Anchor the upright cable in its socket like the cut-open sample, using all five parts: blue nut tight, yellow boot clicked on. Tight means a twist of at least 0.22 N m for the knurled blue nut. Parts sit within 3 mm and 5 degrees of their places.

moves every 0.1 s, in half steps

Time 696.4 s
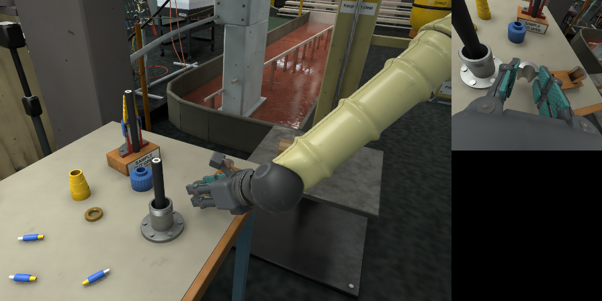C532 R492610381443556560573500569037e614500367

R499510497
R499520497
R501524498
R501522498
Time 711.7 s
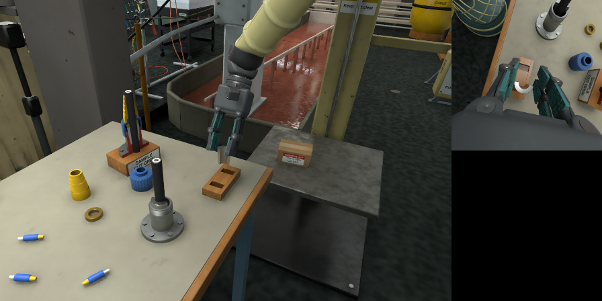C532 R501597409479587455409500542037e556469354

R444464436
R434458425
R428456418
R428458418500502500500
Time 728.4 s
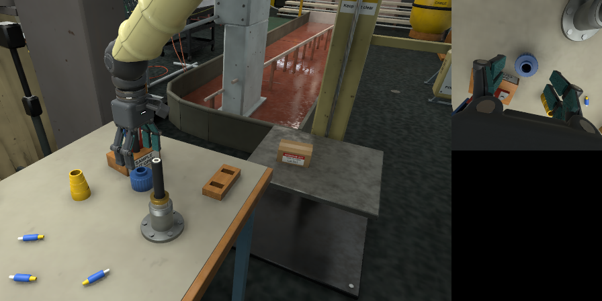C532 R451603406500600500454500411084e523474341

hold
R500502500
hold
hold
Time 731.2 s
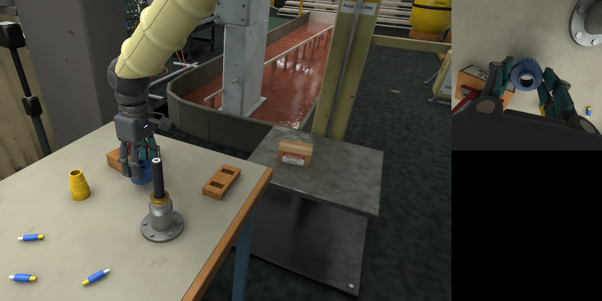C532 R451609405500600500463500407057e522479342

R513436477501454498500
R515442472500444500500
R516446470500440500500
R517446473498440499500
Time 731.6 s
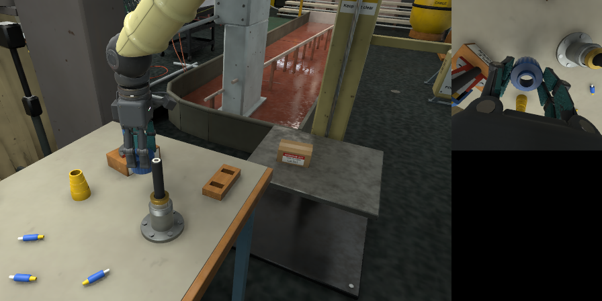C532 R455597399499600501505501400057e531467342

R515446472498440499500
R515446472498442499500
R515446472501442498500
R515446472501440498500
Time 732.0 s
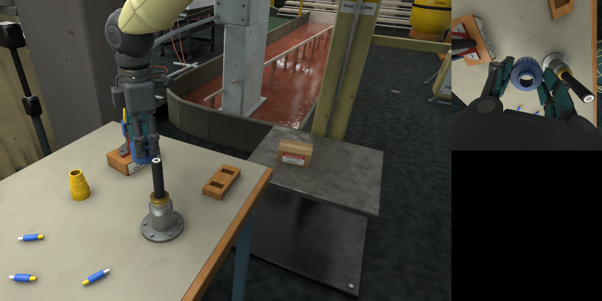C532 R458586393500600501549501413057e541458342

R516446470498440499500
R516448470498442499500
R518452471500442500500
R520458467500440500500
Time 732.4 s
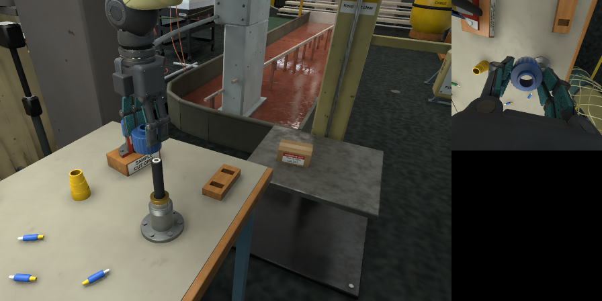C532 R462575387500600501582501443057e552452343

R519464460498440499500e553488509
R521472459498442499500
R524480458500442500500
R526484455500442500500
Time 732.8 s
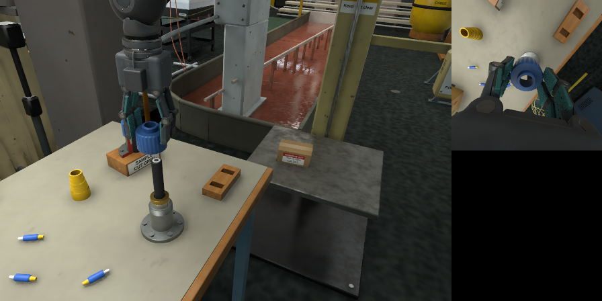C532 R467570378499600500599501486057e563449344

R528490449501442498500
R527494447500442500500
R527498451498446499500
R523498460498454499500
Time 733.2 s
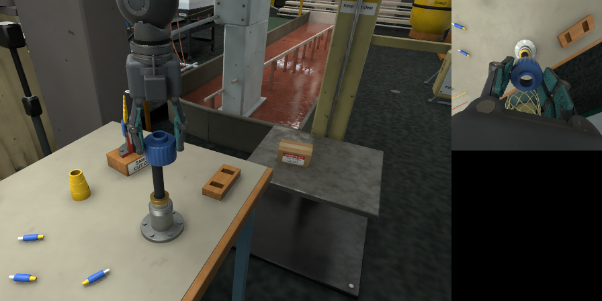C532 R474569367500600500596500528057e572447345

R516498470498466499500
R509498480500478500500
R506498487500488500500e513506506
R504498491500494500500
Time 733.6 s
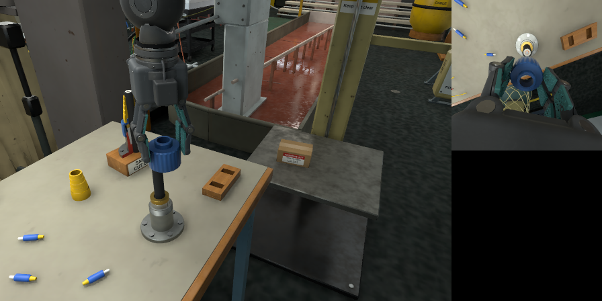C532 R476569363499600500590500543057e576448346

R503498495498496499500
R502496496500496500500
hold
hold
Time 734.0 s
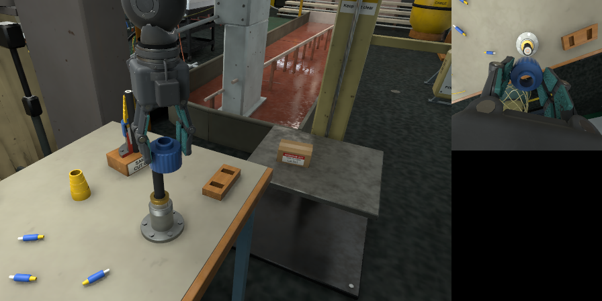C532 R476569363499600500589500545057e577448346

R499498497
hold
hold
R501496498
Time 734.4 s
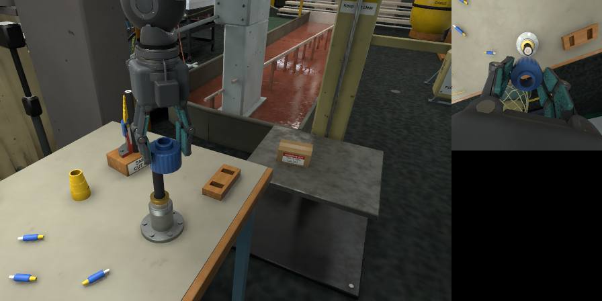C532 R476569363499600500590500545057e577448346

hold
hold
R490500511
R480504524
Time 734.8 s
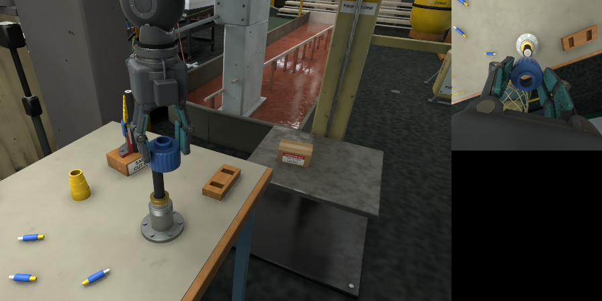C532 R475570364499600500590501544057e577448347

R472508531
R474514532500498500500
R484528521
R491540509
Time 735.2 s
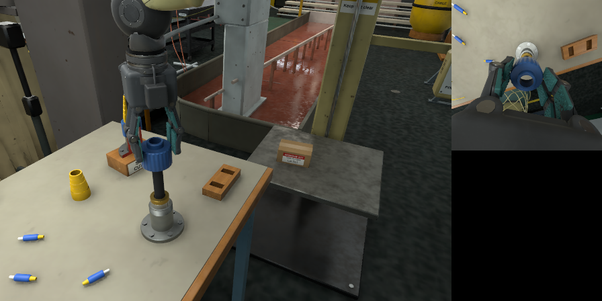C532 R470575370500600500589500545057e571453349

R496540503
R500534500
R501530498
R501528498
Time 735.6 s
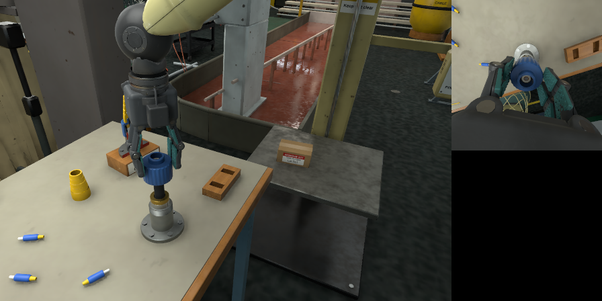C532 R470583370500600500589501545057e568457351

R499538497
R499552497e481528513
R500558500e481532513
R500554500e480530510
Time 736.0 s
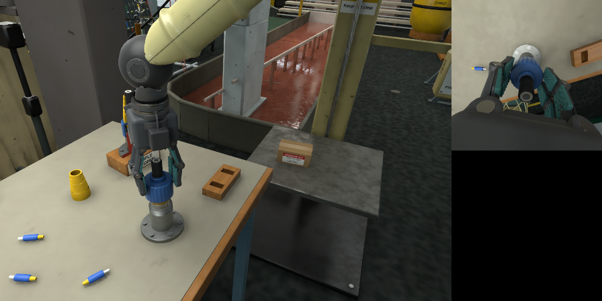C532 R470595370500600500589500545057e564462353

R501540498e485522508
R501524498e491512505
R501514498e493506501
R501508498e495506502
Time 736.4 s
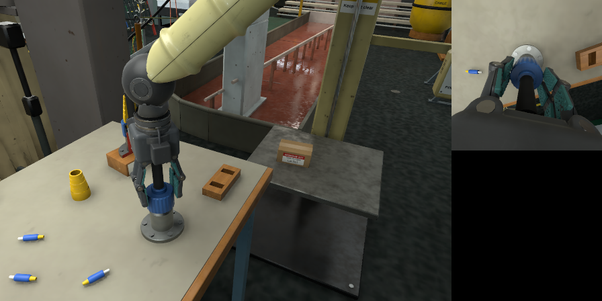C532 R470601370500600500589500545057e561466354

R500504500e497504501
Re497504501
hold
hold
R500504500500546500500
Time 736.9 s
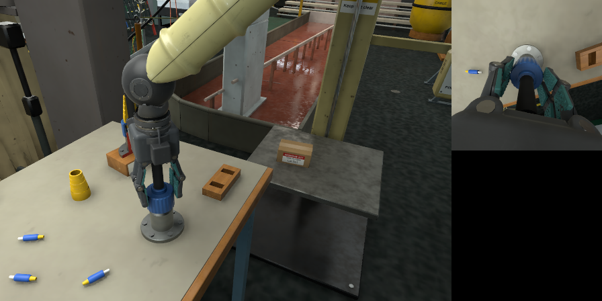C532 R470601370500600500589500545057e561466354

R500504500500592500500
R498504499500608500500e457468469
R500504500500612500500
R500502500500612500500
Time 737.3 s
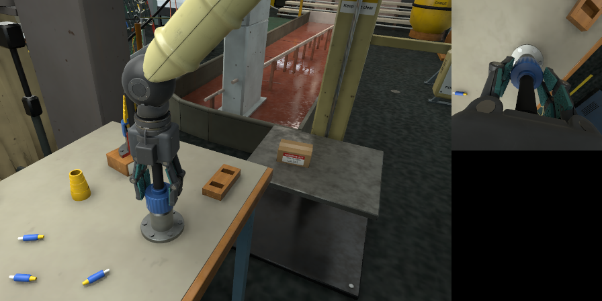C532 R470601370500600500598500482057e553459347

R499502502500608500500
R497502501500610500500
R497502501501610498500
R497502501501610498500
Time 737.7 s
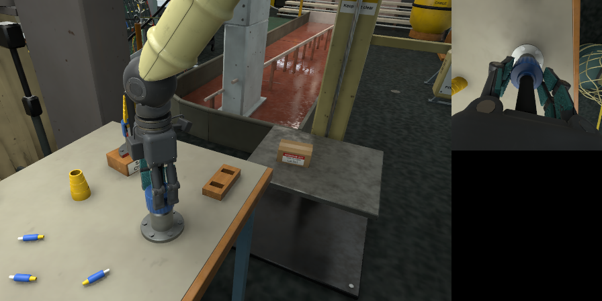C532 R470601370499600500543500410057e541452338

R497502501500610500500
R499502502500608500500
R499500502500608500500
R497500501500608500500
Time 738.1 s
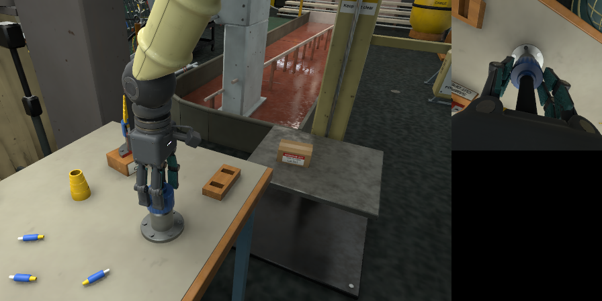C532 R470601370499600500473500404057e529447327

R496500503500610500500
R498500504500610500500
R498500504500610500500
R496500503500608500500
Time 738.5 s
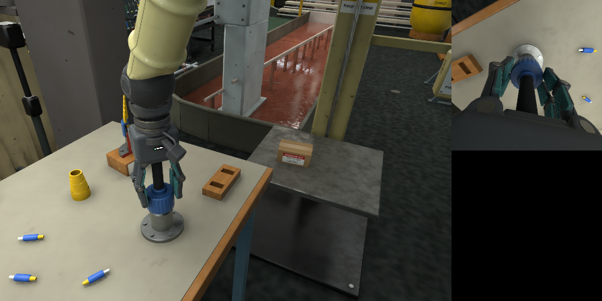C532 R470601370500600500406500465057e516447316

R498500504502610501500
R498500504502610501500
R496498503502610501500
R496498503502610501500
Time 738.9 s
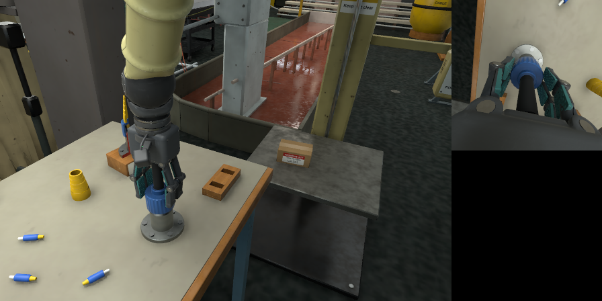C532 R470602370500600499411500546057e505449305

R496498503502610501500
R496498503502608501500
R496498503503600499500
R496498503503562499500
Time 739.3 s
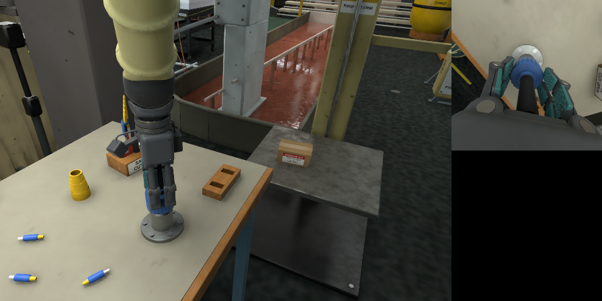C532 R470602370500600499472501596057e494454294

R496498503502524501500
hold
R496498503502500501500
R496500503502500501513
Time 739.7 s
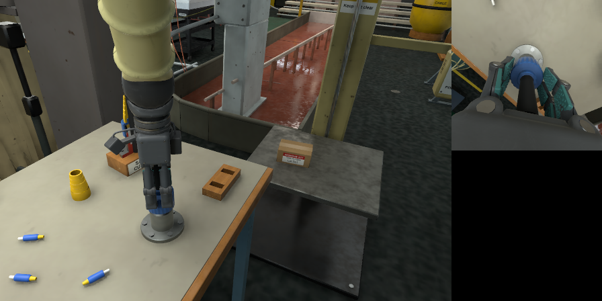C532 R470602370500600499482501598057e493455292

hold
hold
R501500498
R503498499500492500500
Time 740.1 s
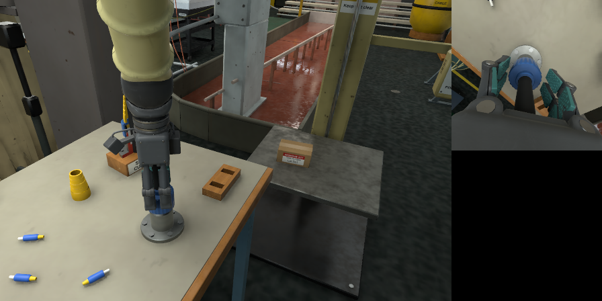C532 R470602370500600500482500598070e493455292

R503498499501456498500
R502500501501418498500
R500500500500402500500
R500500500500400500500
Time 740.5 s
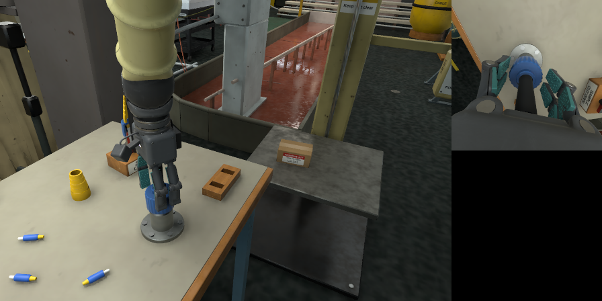C532 R470602370500600500435500576070e499451299

R499500497500400500500
R499500497501398498500
R500500500501398498500
R500500500500400500500
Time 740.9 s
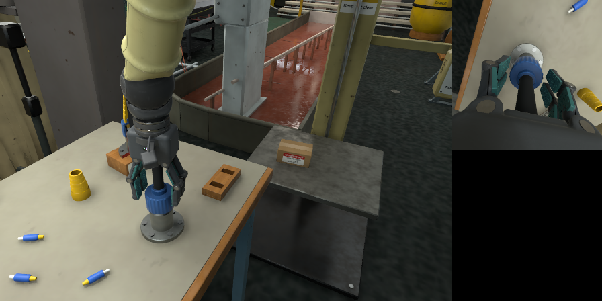C532 R470602370500600500400500508070e510448309

R500498500500400500500
R500498500500400500500
R500500500501400498500
R501500498501400498500
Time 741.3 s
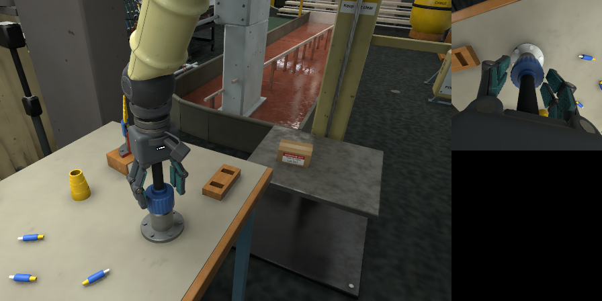C532 R470602370500600501423500436070e521447320

R501500498498400499500
R500500500498400499500
R500500500500400500500
R500500500500400500500
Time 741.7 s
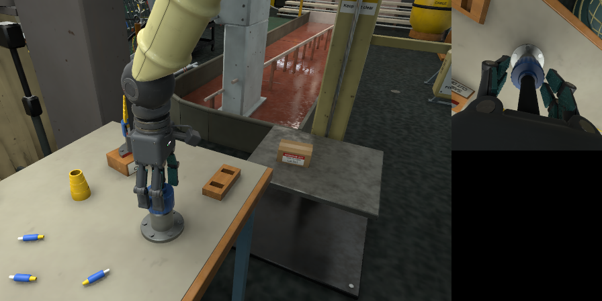C532 R470602370500600500490500401070e532449330

R501500498500400500500
R501500498500400500500
R500502500500400500500e555526548
R500502500500406500500
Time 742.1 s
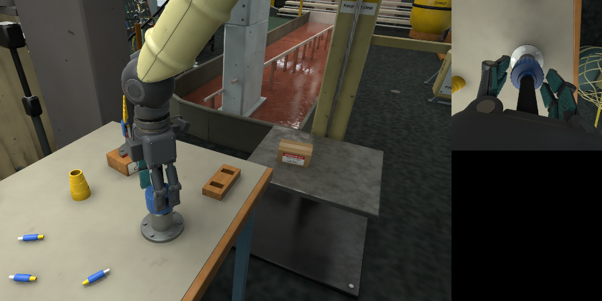C532 R470602370500600500562500422070e543454340

R500500500500442500500
hold
hold
R501500498
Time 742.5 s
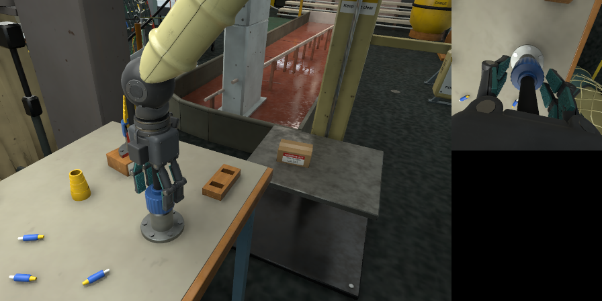C532 R470602370500600500580500440070e547456344

hold
R500500500500500500500
R498498499500500500460
R499498497500500500460
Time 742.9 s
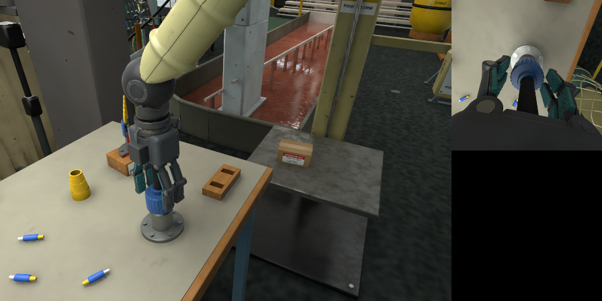C532 R470602370500600500580500440070e547456344

R500500500500500500460
R499500502502500501490
R499500502502524501490
R499500502502566501490
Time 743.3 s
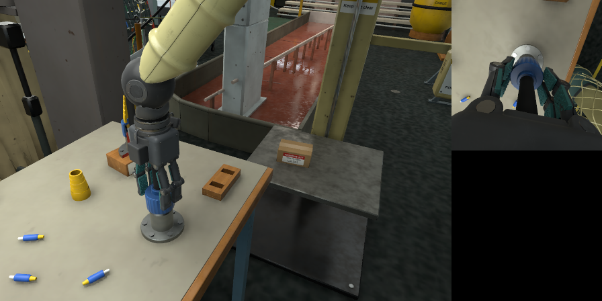C532 R470602370500600500576500435056e546455343

R497500501502594501500
R499500502502604501500
R499500502502606501500
R497498501502604501500
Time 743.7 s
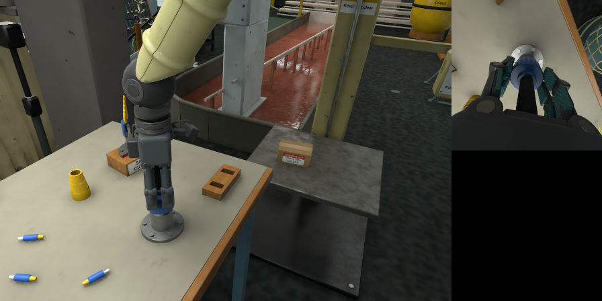C532 R470602370500600499511499401056e536450334

R497498501500604500500
R497498501500604500500
R496498503500604500500
R496498503500604500500
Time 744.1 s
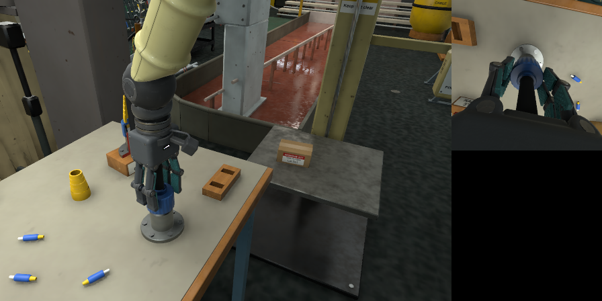C532 R470602370500600500437499422056e524447323

R496498503500604500500
R498498504500606500500
R498498504502606501500
R496498503502604501500
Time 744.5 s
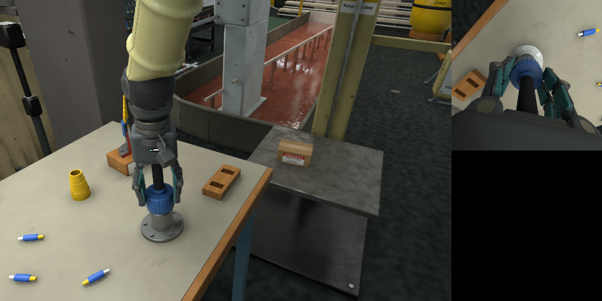C532 R470602370500600499402500481056e513448313

R496496503502604501500e452508451
R496496503502604501500
R498496504502606501500
R496496503502606501500
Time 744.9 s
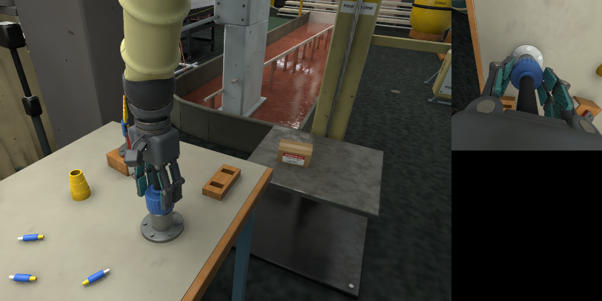C532 R470602370500600499424500565056e502450303

R496496503502604501500
R496496503503604499500
R496496503503602499500
R496496503502594501500e472516469
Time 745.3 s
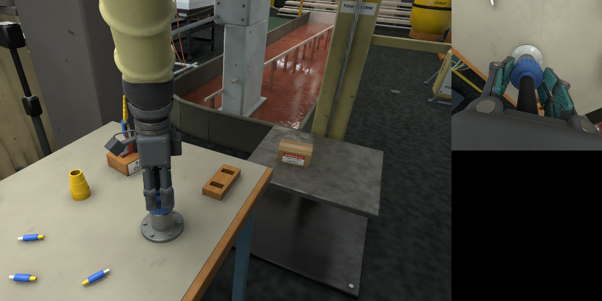C532 R470603370500600499491501600056e492456292

R496496503502592501500e494502493
R496496503502592501500e504496502
R496496503502590501500e498500495
R497496501502590501500e496500494
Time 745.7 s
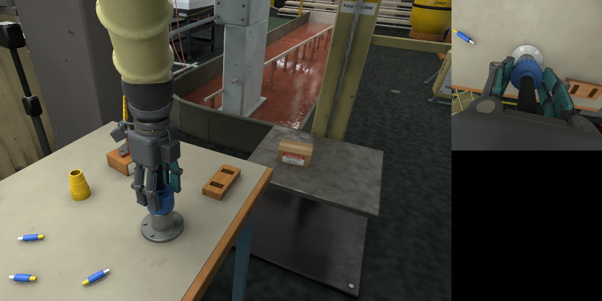C532 R470603370500600500557500582056e491457291

R497496501502590501500e501498498
R497496501501566503500
R497496501502532501500
hold
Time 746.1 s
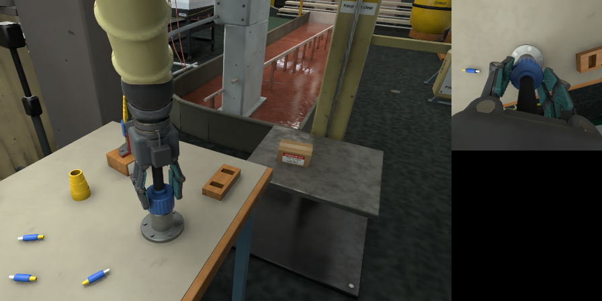C532 R470603370500600500588500547056e490457290

hold
R496496503500500500513
hold
R497496501
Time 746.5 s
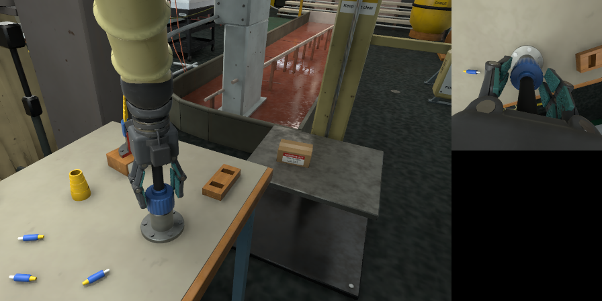C532 R470602370500600500588500547070e490457290

hold
R503498499502490501500
R502500501500452500500e527480528
R502500501500416500500
